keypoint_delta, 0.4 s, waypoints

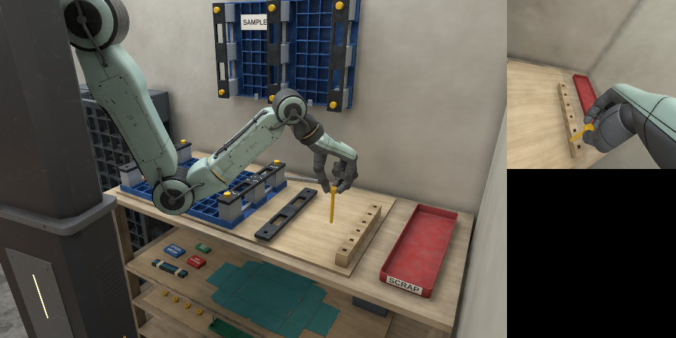R 200 424 854, 3 100 1, 98 -3 19, 11, tips 18 40 148, 30 69 149, 7 71 150, -14 52 68. Base. Camera 1447, -1 40 92, 100 3 0

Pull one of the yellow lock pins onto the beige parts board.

R536532449511499502491500494t500521493i498491497m500487494r500500500
